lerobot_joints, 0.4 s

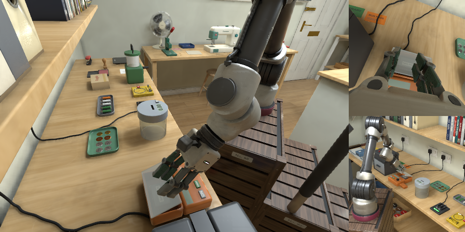R joints -83 32 108 103 -24 107, 415 515 101, 46 47 -75, 71 -71 -2, 40. Camera 293 750 480, 35 -75 -56, -89 -45 4
{"j1.pos": -83.0, "j2.pos": 31.6, "j3.pos": 107.9, "j4.pos": 102.9, "j5.pos": -23.9, "j6.pos": 106.8, "grip.pos": 36}

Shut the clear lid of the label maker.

{"j1.pos": -85.1, "j2.pos": 34.6, "j3.pos": 109.2, "j4.pos": 95.0, "j5.pos": -24.4, "j6.pos": 117.2, "grip.pos": 36}
